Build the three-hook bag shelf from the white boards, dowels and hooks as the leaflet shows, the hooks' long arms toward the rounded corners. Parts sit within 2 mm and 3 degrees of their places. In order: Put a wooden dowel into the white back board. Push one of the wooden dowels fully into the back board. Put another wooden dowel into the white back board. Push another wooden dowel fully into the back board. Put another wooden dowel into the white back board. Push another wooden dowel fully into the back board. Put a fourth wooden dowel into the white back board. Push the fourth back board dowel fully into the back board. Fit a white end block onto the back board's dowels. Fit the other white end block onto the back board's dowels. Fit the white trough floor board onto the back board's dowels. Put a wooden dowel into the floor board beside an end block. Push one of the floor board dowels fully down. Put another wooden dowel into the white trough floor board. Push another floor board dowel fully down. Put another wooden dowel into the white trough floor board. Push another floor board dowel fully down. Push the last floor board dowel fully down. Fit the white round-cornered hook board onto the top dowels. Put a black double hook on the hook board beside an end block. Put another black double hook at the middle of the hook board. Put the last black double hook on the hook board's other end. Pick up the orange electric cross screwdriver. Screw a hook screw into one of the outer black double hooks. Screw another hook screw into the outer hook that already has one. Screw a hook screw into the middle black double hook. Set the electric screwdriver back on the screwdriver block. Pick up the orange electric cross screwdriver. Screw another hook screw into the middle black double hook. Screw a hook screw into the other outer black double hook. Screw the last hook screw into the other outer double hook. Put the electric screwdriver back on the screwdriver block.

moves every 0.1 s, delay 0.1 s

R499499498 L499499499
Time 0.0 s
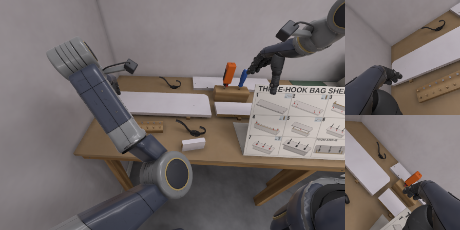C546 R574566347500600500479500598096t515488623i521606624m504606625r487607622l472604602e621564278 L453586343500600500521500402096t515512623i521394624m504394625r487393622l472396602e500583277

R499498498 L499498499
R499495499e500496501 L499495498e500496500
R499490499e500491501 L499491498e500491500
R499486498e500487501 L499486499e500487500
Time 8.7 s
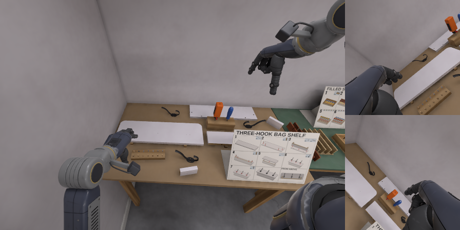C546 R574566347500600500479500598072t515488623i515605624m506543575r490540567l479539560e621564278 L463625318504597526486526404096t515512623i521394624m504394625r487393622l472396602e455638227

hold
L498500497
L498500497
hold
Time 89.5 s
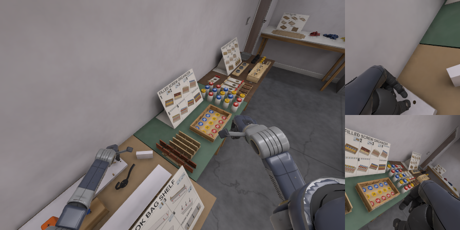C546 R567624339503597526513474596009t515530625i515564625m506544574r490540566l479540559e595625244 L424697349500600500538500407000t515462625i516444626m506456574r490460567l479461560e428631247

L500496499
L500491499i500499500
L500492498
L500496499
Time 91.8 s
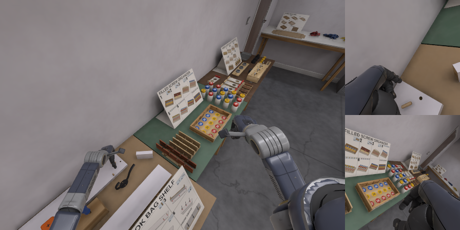C546 R567624339503597526513474596009t515530625i515564625m506544574r490540566l479540559e595625244 L419696346508600502532499405055t515501624i515406627m506456574r490460567l479461560e426631243

L478515490504506491500t500488486i500507490
L485516493503505493500t501489484i500509485
L493510496501503496500t501490488i501510483
Lt501488494i501510490
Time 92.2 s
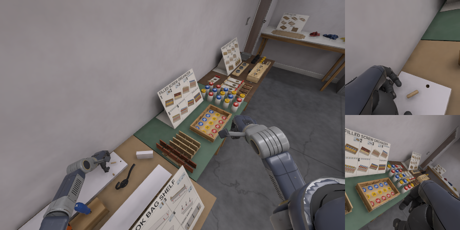C546 R567624339503597526513474596009t515530625i515564625m506544574r490540566l479540559e595625245 L411702343520598505524500403033t516485610i515418615m506456574r490460567l479461560e422630241

L501499499t501490498i502511496
Lt501489499i501510499
Lt500498500i500501499r500500499
Lt500503500i500500499m500500498r500500498l500500498
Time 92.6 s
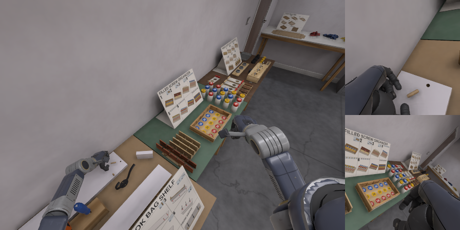C546 R567624339503597526513474596009t515530625i515564625m506544574r490540566l479540559e595625244 L411702342520598505524500403014t517473606i517431608m506456574r490460567l479461560e421630241

Lt500501500i500505500m500500501r500500499l500500499
Li500504501m500500501l501500500
Lt500497500i500504501r500500501l500500501
Lt500496500i500503500
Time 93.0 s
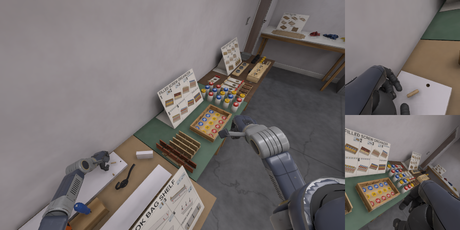C546 R567624339503597526513474596009t515530625i515564625m506544574r490540566l479540559e595625244 L411702342520598505524500403014t517474606i517433608m506456574r490460565l479461559e421630241

L503504502t500499500i500503499m500500499r500500499
L506511506t500501500i500501500r500500499
L505514507t500501500i500501500r499500500
L503512505501499500500t501498499i501503499m500500499r500500499l501500499
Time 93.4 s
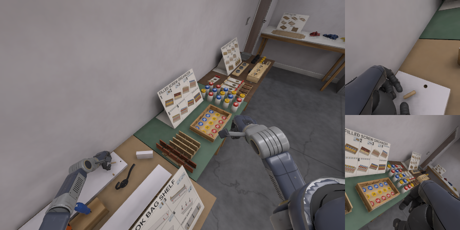C546 R567624339503597526513474596009t515530625i515564625m506544574r490540566l479540559e595625245 L413706344521598504524499403012t517473606i518435608m506456574r490460565l478461559e421629244

L502510501t500498500i500501500m500500501r500500501l501500500
L500507499t500498499i500502499m499500500r501500500l500500499
L500503499t500499501i500499501m500500501r500500501l500500501
Li500499500
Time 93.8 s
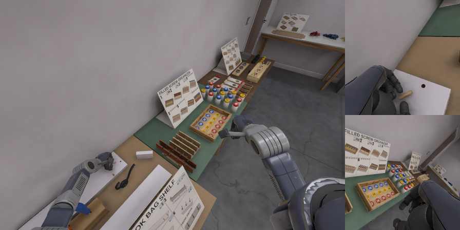C546 R567624339503597526513474596009t515530625i515564625m506544574r490540566l479540559e595625244 L413710345521598505525500403009t517470606i518437607m506457574r491460565l479461559e422628247

hold
Lt500495500i500505500
L500500499i500505500
hold
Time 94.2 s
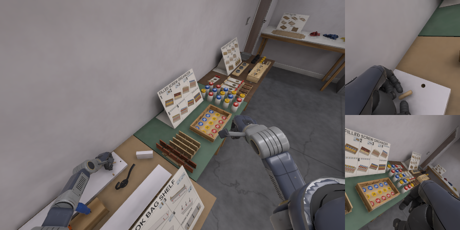C546 R567624339503597526513474596009t515530625i515564625m506544574r490540566l479540559e595625245 L413710345520598505525500403005t517468607i518438608m506457574r490460566l479461560e422628247

Li501505500
Lt500499500i501505500
Lt500499500i501505500
Lt500498500i500505500
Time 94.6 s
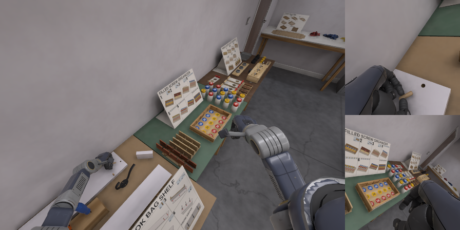C546 R567624339503597526513474596009t515530625i515564625m506544574r490540566l479540559e595625245 L413710345520598505525500403000t518465606i519444608m507457574r490460566l479461560e421628247

Lt500501500i500501500
Lt500499499i500502499m500500499r500500499l500500499
Lt501497498i501503497m500500497r500500497l500500497
Ll501500497
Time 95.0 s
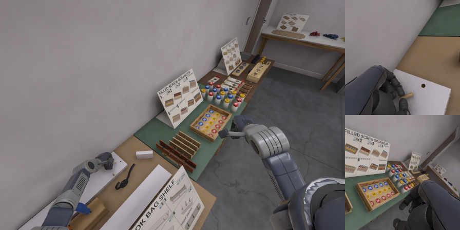C546 R567624339503597526513474596009t515530625i515564625m506544574r490540566l479540559e595625244 L413710345520598505525500403000t517465606i519446608m507457574r490460565l479461559e421628247

Lt501496498i501504498m500500497r500500497
Lm500500497r500500497l501499497
Lt500497499m500500497
Lm500500497r500500497
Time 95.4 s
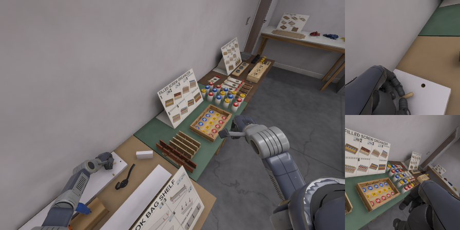C546 R567624339503597526513474596009t515530625i515564625m506544574r490540566l479540559e595625244 L413710345520598505525500403000t518464606i519447607m507456570r490460562l479460556e422628247

Lm500500497r500499497l500500498
hold
Lm500500497l500499498
hold
Lm500499498r499499499l500499499
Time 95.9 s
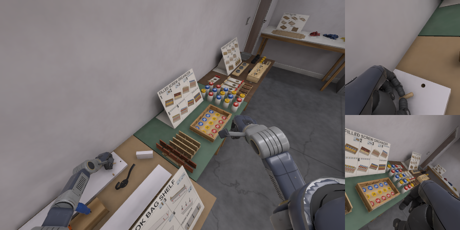C546 R567624339503597526513474596009t515530625i515564625m506544574r490540566l479540559e595625244 L413710345520598505525500403000t518464606i519447608m507456565r490459558l479459553e422628247

hold
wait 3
R490495503500497500500 L500495499
R479490507500494500500 L500489499
R469485512500492500500 L500485499
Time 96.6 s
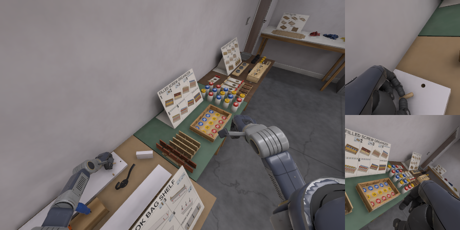C546 R565623340503597526512474596009t515530625i515564625m506544574r490540566l479540559e596625247 L413709346520598506524500403000t518464606i519447608m507455564r490458558l478459552e421628247

R462481515500490500500 L500482498
R458479516500488500500e509480553 L497476493498499502500e498503487
R457479516500487500500e505477552 L492470486496497505500e500505482
R458480515501488500500e499478548 L485466477494494508500e506507478
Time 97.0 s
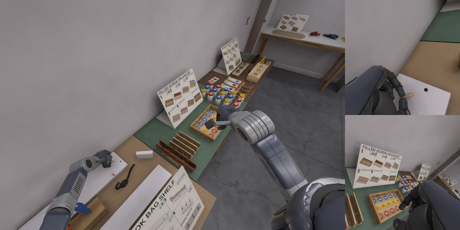C546 R549616346499597525497475597009t515530625i515564625m506544574r490540566l479540559e599619266 L413701344519598505525500403000t518464606i519447608m507455564r490458558l478459552e421630242

R462482513501490500500 L480465469493491510500e511508478
R472486510500492500500 L477464465492490512500e511507481
R482491506500495501500 L476464464491490512500
R492495502501497501500 L477465465491490512500
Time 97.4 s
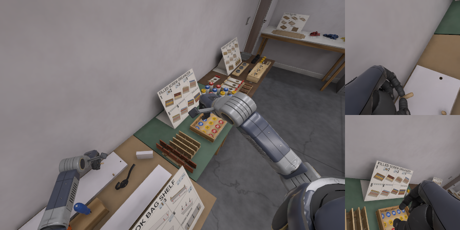C546 R533608353496597525482475595009t515530625i515564625m506544574r490540566l479540559e598610284 L404686332505600497537495407000t518464606i519447608m507455564r490458558l478459552e426633232

R498498500 L478466466490490512500
L479468467491491511500
L480471471492492510500
L486479478493494508500
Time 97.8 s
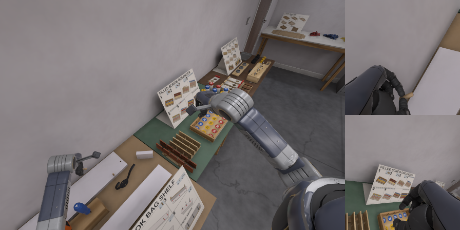C546 R531607354494597525480474594009t515530625i515564625m506544574r490540566l479540559e597609286 L394671317489598484552492415000t518464606i519447608m507455564r490458558l478459552e430635228

L491487486495497505500
L495494493
L498498497
hold
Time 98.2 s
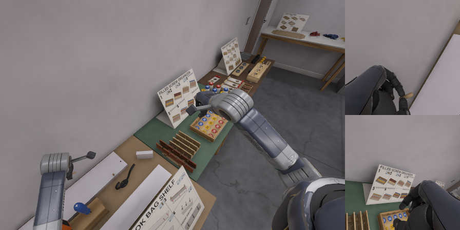C546 R531607354494597525480474594009t515530625i515564625m506544574r490540566l479540559e597609286 L389665310482596477557491419000t518464606i519447608m507455564r490458558l478459552e430635228

hold
hold
L501499499500499500500
R502500499 L501500498
hold
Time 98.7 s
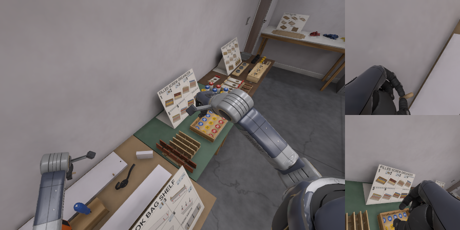C546 R531607354494597525480474594009t515530625i515564625m506544574r490540566l479540559e597609286 L389665310482595476558490419000t518464606i519447608m507455564r490458558l478459552e430635228

L500500499
R500499498
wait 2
B500500505
B500500513
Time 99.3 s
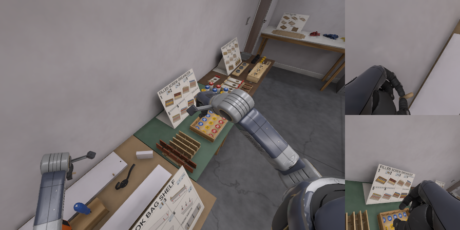C546 R531607354494597525480474594009t515530625i515564625m506544574r490540566l479540559e597609285 L389665310482595476558490419000t518464606i519447608m507455564r490458558l478459552e430635228

B500500522
B500500531
B501500540
B501500548
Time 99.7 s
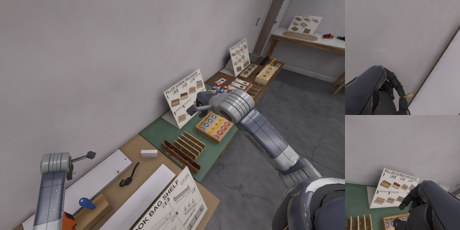C546 R531607354494597525480474594009t515530625i515564625m506544574r490540566l479540559e597609285 L389665310482595476558490419000t518464606i519447608m507455564r490458558l478459552e429635228

B500500555
B500500562
B501500567
B501500572
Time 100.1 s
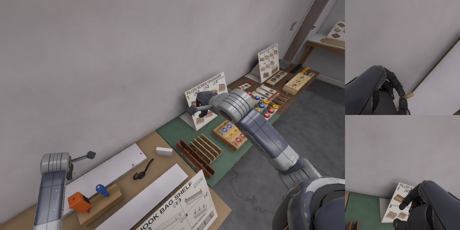C546 R531607354494597525480474594009t515530625i515564625m506544574r490540566l479540559e597609285 L389665310482595476558490419000t518464606i519447608m507455564r490458558l478459552e430635228

B500500576
B500500579
B501500580
B501500581
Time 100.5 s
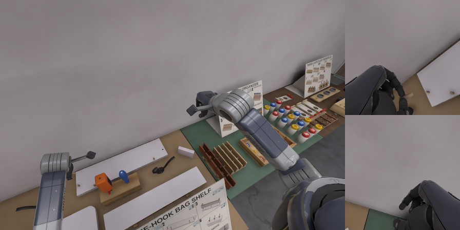C546 R531607354494597525480474594009t515530625i515564625m506544574r490540566l479540559e597609285 L389665310482595476558490419000t518464606i519447608m507455564r490458558l478459552e430635228

B501500580
B501500579
B500500576
B500500572
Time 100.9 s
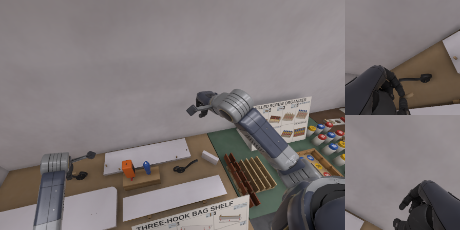C546 R531607354494597525480474594009t515530625i515564625m506544574r490540566l479540559e597609285 L389665310483596476558490419000t518464606i519447608m507455564r490458558l478459552e430635228

B501499567
B501499562
B500500556
B500501549
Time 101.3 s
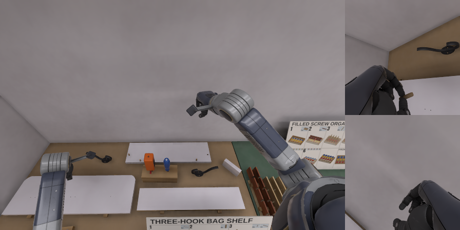C546 R531607354495597525480474594009t515530625i515564625m506544574r490540566l479540559e597609286 L389665310483596476558490419000t518464606i519447608m507455564r490458558l478459552e430635228

B500500541
B501500532
B501500523
B500500514
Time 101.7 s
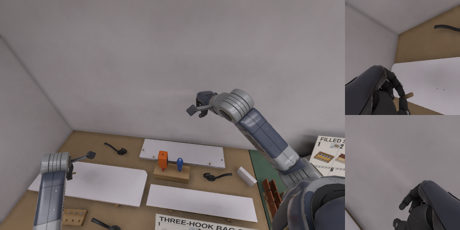C546 R531607354495597525480474594009t515530625i515564625m506544574r490540566l479540559e598609286 L389665310483596476558490419000t518464606i519447608m507455564r490458558l478459552e430635228

hold
hold
hold
hold
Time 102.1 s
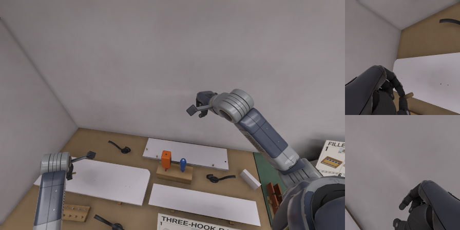C546 R531607354494597525480474594009t515530625i515564625m506544574r490540566l479540559e597609285 L389665310482596476558490419000t518464606i519447608m507455564r490458558l478459552e430635228

hold
L499501498
L495508492498498503500
L490516484496496505500
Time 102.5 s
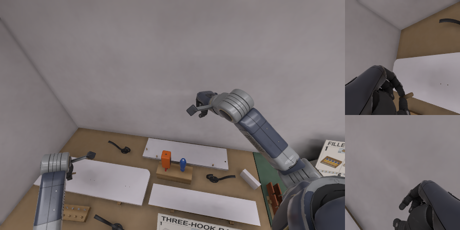C546 R531607354494597525480474594009t515530625i515564625m506544574r490540566l479540559e597609285 L389665310482595476558490419000t518464606i519447608m507455564r490458558l478459552e430635228

L485525477495494508500
L481532471493492511500
L479536468492491512500
L478537468492491512500
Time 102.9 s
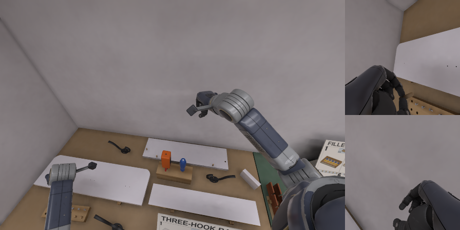C546 R531607354494597525480474594009t515530625i515564625m506544574r490540566l479540559e597609286 L381677299473589464567491427000t518464606i519447608m507455564r490458558l478459552e437637224

L477538468492491513500
L477537468492491513500
L479535469493492511500
L481531472494493510500
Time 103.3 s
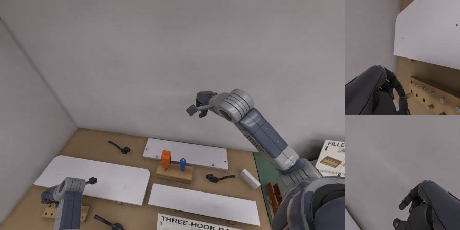C546 R531607354494597525480474594009t515530625i515564625m506544574r490540566l479540559e597609286 L371693285464578450578496438000t518464606i519447608m507455564r490458558l478459552e441637223

L486523479495495508500
L491514487497497505500
L496506494498498503500
hold
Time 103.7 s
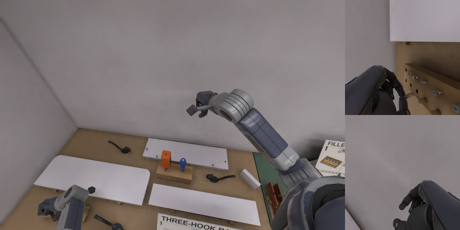C546 R531607354494597525480474594009t515530625i515564625m506544574r490540566l479540559e597609286 L365702277460571442582500443000t518464606i519447608m507455564r490458558l478459552e439637224

L500500499
hold
hold
L501501501
L502504503
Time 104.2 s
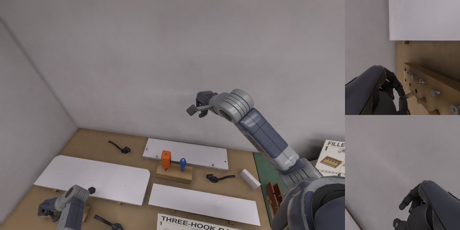C546 R531607354494597525480474594009t515530625i515564625m506544574r490540566l479540559e597609286 L365703277460570441583500444000t518464606i519447608m507455564r490458558l478459552e438637224

L502505502
L502504500
L502502500
L502501501
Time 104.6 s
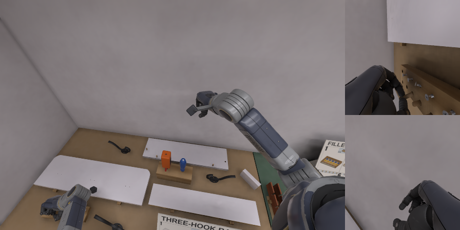C546 R531607354494597525480474594009t515530625i515564625m506544574r490540566l479540559e597609285 L366704278460570441583500444000t518464606i519447608m507455564r490458558l478459552e436636225

L502502501
hold
L501501501
L502501501e494499501
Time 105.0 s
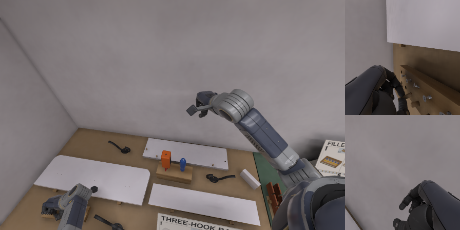C546 R531607354494597525480474594009t515530625i515564625m506544574r490540566l479540559e597609286 L366705279460570441583500444000t517464606i519447608m507455564r490458558l478459552e435636226

L502502501
L501502501
hold
hold
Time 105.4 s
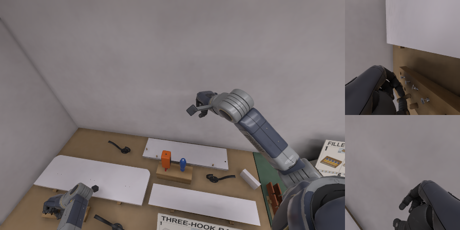C546 R531607354494597525480474594009t515530625i515564625m506544574r490540566l479540559e597609286 L367705280460570441583500444000t517464606i519447608m507455564r490458558l478459552e434636226

hold
hold
hold
L500499498
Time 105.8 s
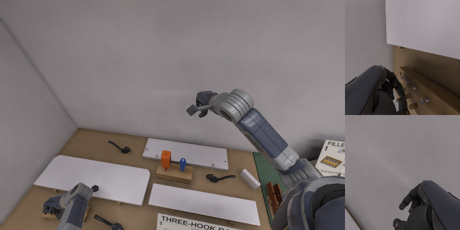C546 R531607354494597525480474594009t515530625i515564625m506544574r490540566l479540559e597609286 L367705280460570441583500444000t517464606i519447608m507455564r490458558l478459552e433636227

L499498497
L497498496t502497499i500503498m500500501
L496500495t501498500i500502499m500500502r500500501l500500501
L497501496m500501503r500500502l500501502
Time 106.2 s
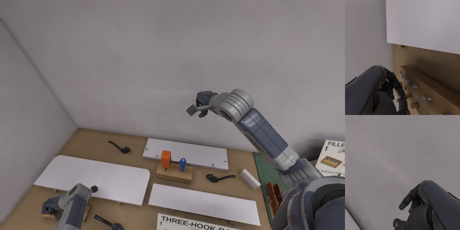C546 R531607354494597525480474594009t515530625i515564625m506544574r490540566l479540559e597609286 L366705278460570441583500444000t518464606i519447608m507455564r490458558l478459552e434636226

L499502498
L500503499
L501503500
hold
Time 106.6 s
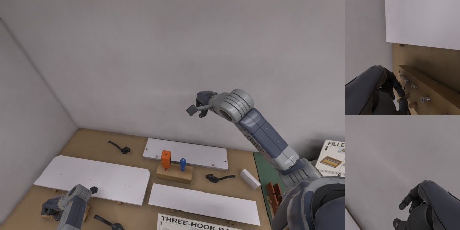C546 R531607354494597525480474594009t515530625i515564625m506544574r490540566l479540559e597609286 L366706278460570441583500444000t518465606i519447608m507456567r490458559l478460554e434636226

L501501500
L502501500
L502501501
hold
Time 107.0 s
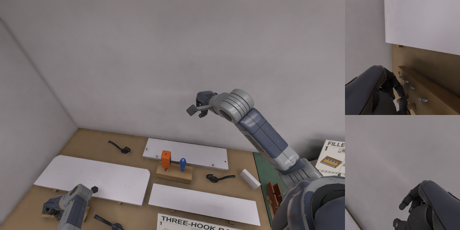C546 R531607354494597525480474594009t515530625i515564625m506544574r490540566l479540559e597609286 L366707279460570441583500444000t518464606i519446608m507456567r490458559l478460554e433636227

L501501501
hold
hold
hold
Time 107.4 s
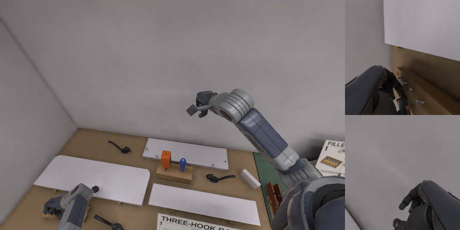C546 R531607354494597525480474594009t515530625i515564625m506544574r490540566l479540559e597609286 L367707279460570441583500444000t518464607i519446608m507456567r490458559l478460554e433636227

hold
hold
hold
hold
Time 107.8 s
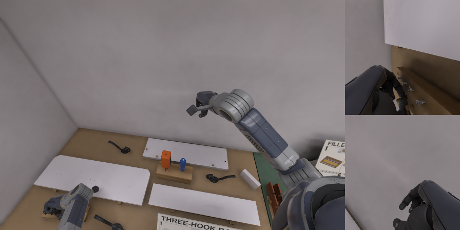C546 R531607354494597525480474594009t515530625i515564625m506544574r490540566l479540559e597609286 L367707279460570441583500444000t518464607i519446608m507456567r490458559l478460554e433636227

hold
L500500500t500499499i500502499m500500501r500500501
Li500501500r500500501
Lt500501500i500499500m500500499r500500499
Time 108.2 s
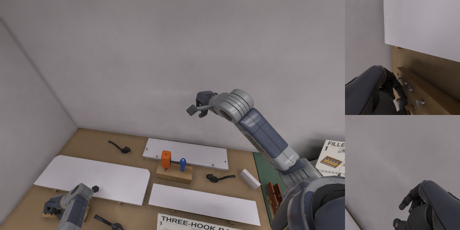C546 R531607354494597525480474594009t515530625i515564625m506544574r490540566l479540559e597609286 L367707280460570441583500444000t518465606i519446608m507456567r490458560l478460554e433636227

Lt500502500i500498500m500500499r500500499
Lt500504501i500496499
Lt500507502i499490500m500500502r500500502l500500501
Lt500504500m500500505r500500503l500500502
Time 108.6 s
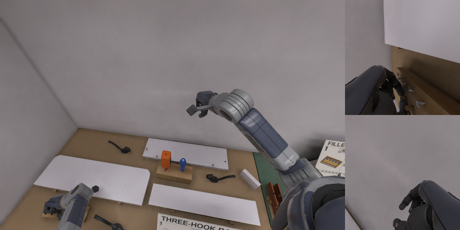C546 R531607354494597525480474594009t515530625i515564625m506544574r490540566l479540559e597609286 L367707280460570441583500444002t518467607i519444608m507456567r490458559l478460554e432636227

Li499494500m500500506r500500503
Lm500500505
Lr500500502l501500502
Lr500500502
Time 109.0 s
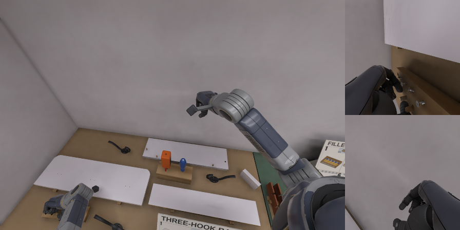C546 R531607354494597525480474594009t515530625i515564625m506544574r490540566l479540559e597609286 L367707280460570441583500444009t518470607i518436608m507457573r490459562l478460556e432636227

Lr500500502
Lm499500501l500500501
Lr500501501
Lm500500501r500501501
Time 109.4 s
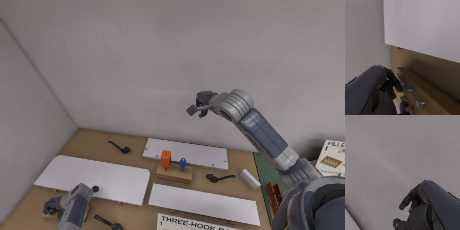C546 R531607354494597525480474594009t515530625i515564625m506544574r490540566l479540559e597609286 L367707280460570441583500444009t518470606i518436608m506457574r490459565l478460558e432636227

Ll501501501
hold
L500499499r500500501
L500497499
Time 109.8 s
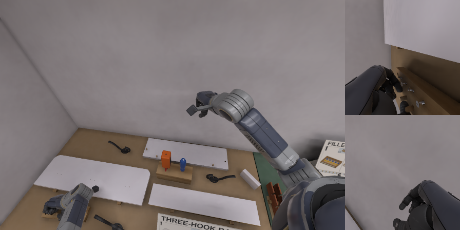C546 R531607354494597525480474594009t515530625i515564625m506544574r490540566l479540559e597609286 L367707280460570441583500444009t518470606i518436608m507457574r490460566l479461559e432636227

L500491499
L500486499
L501484498
L501485498
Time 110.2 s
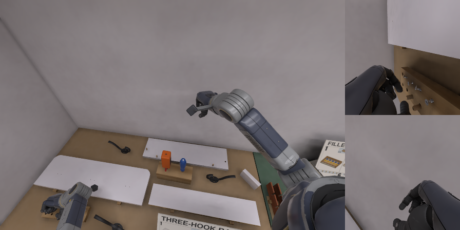C546 R531607354494597525480474594009t515530625i515564625m506544574r490540566l479540559e597609285 L367703280460571441583500444009t518470606i518436608m507457574r490460566l479461559e434636226

L500490499
hold
hold
L500500499
hold
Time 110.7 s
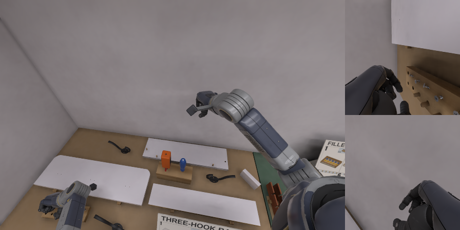C546 R531607354494597525480474594009t515530625i515564625m506544574r490540566l479540559e597609286 L367700280460570441583500444009t518470606i518436608m507457574r490460566l479461559e436636225

Lt500503504i499496506
Lt500514514i497484515
Lt501526518i497468517
Lt499535513i499465509
Lt499529504
